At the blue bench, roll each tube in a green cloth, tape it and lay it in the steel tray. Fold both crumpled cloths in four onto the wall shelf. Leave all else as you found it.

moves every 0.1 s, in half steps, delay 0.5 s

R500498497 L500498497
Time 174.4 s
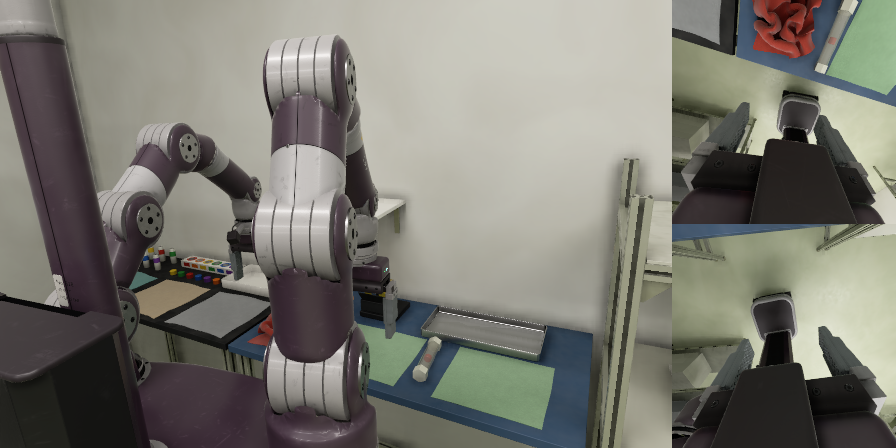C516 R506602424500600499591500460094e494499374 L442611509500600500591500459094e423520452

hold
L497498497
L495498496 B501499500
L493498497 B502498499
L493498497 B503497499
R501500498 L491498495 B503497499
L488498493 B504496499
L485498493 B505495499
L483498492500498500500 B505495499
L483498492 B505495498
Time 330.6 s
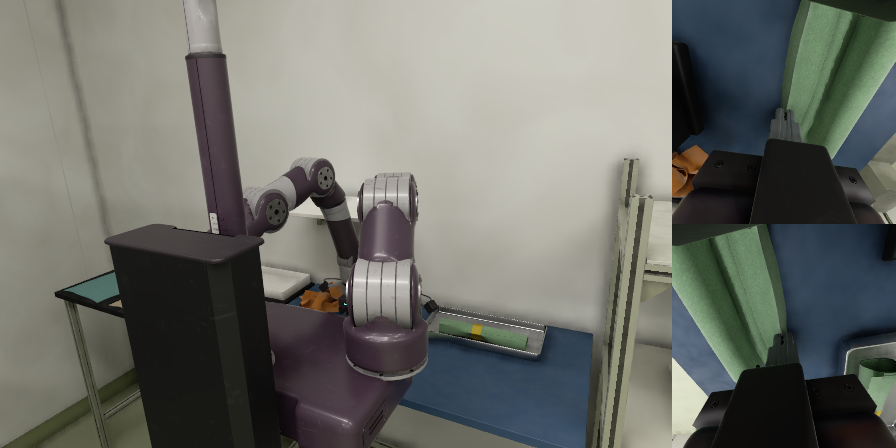C516 R535667513500600500550500586002e527552473 L504667532500600500449500414002e483546508

R491466482499502502500 L491466482
R488468480 L488470480
R486472476 L486472476
R484476472 L484476472
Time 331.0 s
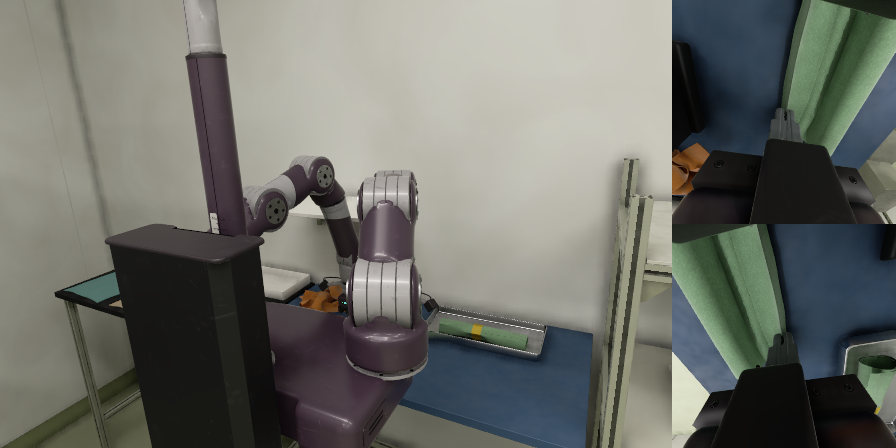C516 R535665513500600500550500586002e527550472 L504665531500600500449500414002e482545507

R482482468 L483482471
R481488467498500499500 L481488469
R481494467 L481494467
R481498467 L481498467
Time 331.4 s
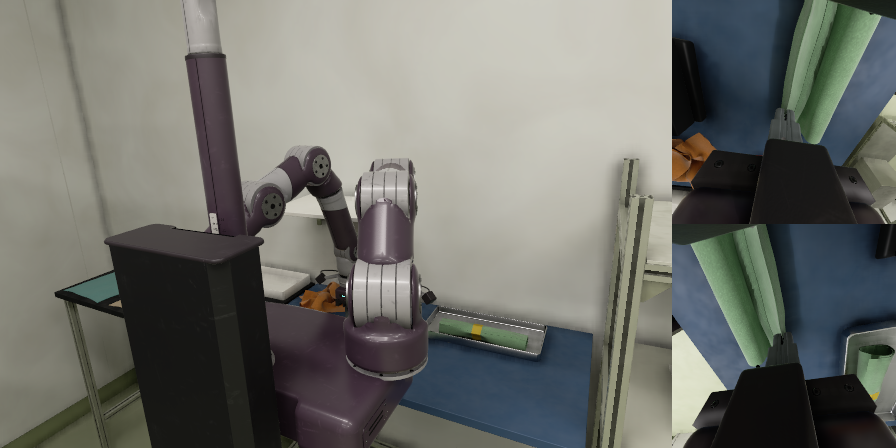C516 R533658509500600500551500586002e526544469 L502658528500600500449500414002e481538505

R482506468 L481506467
R483514471 L481514469
R486516476 L486516476
R491512485 L491512485
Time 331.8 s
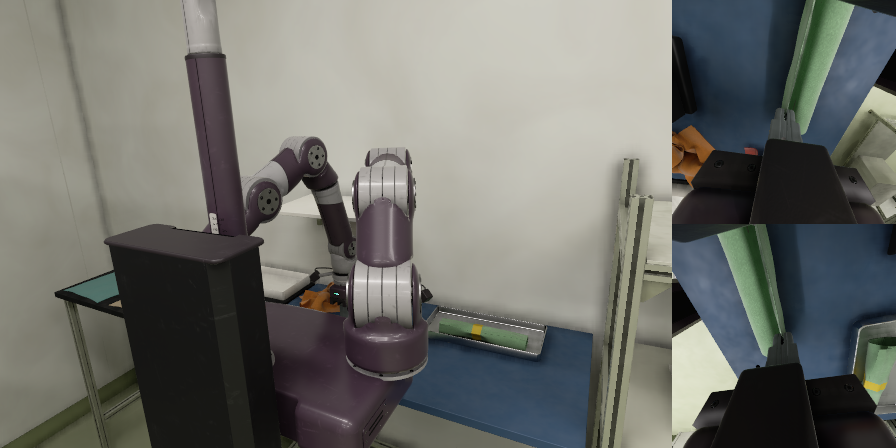C516 R529654502500600500551500586002e523537465 L498654521500600500449500414002e479532501

R495506491 L495506491
hold
hold
hold
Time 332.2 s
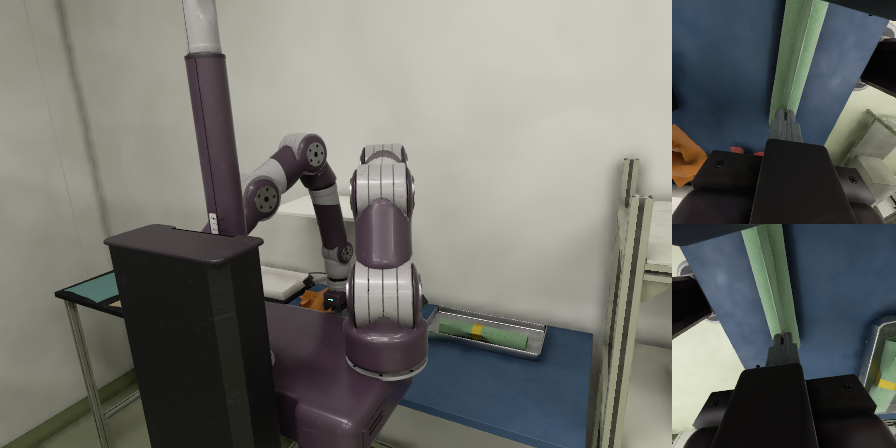C516 R525656497500600499551500586002e521537464 L494656515500600500449499414002e479532500

R498500496500500500510 L498500496500498500510
R496500492500500500518 L495500493500498500518
R493500487 L492500488
R491500485500500500510 L491500485500500500511
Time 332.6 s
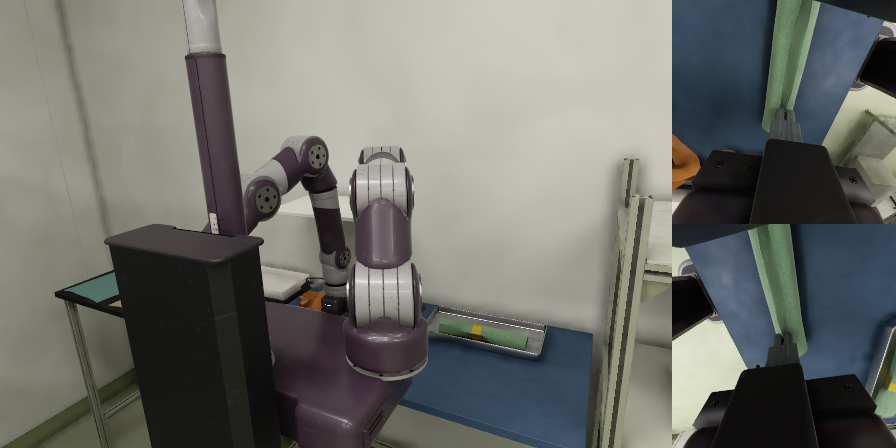C516 R524658495500600499551501586002e520537464 L493658513500600500449499414002e480533500

R490500484 L493500484
R490500484500500500507 L491500482500500500506
R491500482 L490498484
R493498484500500500503 L491498485501500498503
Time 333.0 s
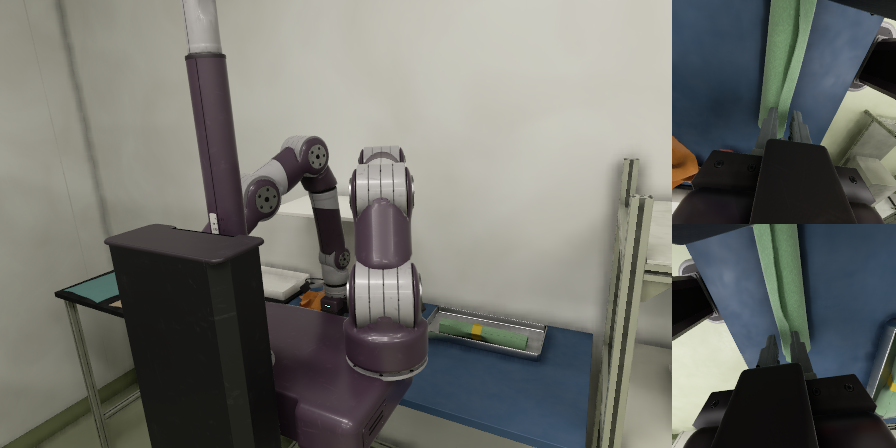C516 R524658493500600499551501586020e520537463 L492658512499600499450499413020e480533500

R493496487 L493498487
R495498491 L495498491
R497498495 L497498495
hold
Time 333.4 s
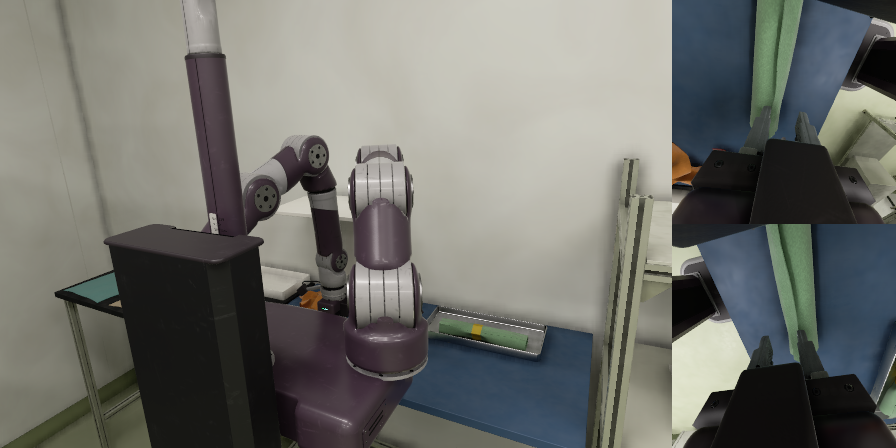C516 R522658490500600499551501586037e519537462 L491658509500600499450499413037e480532499

L500498497
hold
hold
hold
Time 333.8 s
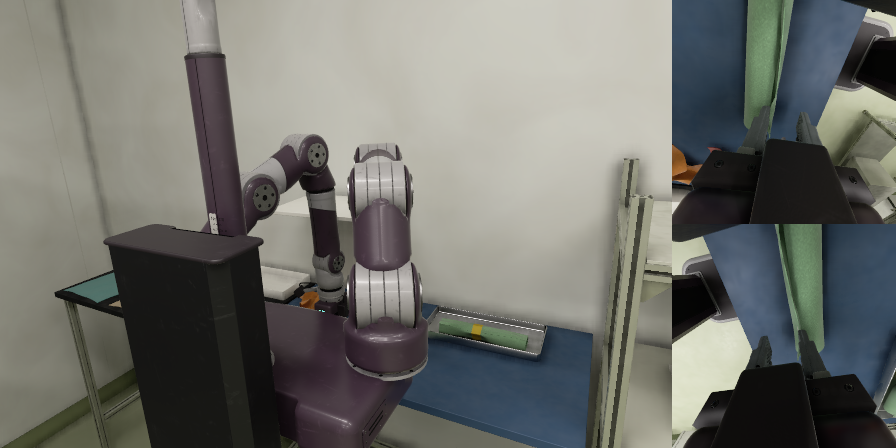C516 R521658488500600499551501586040e518536462 L489658507500600500450500413040e480532498

R506486492500500500496 L500486497504500498503
R517470485500500500489 L499476494508500496508
R529456477 L504470488513500493500
R541452471500500500492 L508468483519500492503
R551454469 L514474486523500493500
R558458470500500500493 L520482485523500490503e477496433
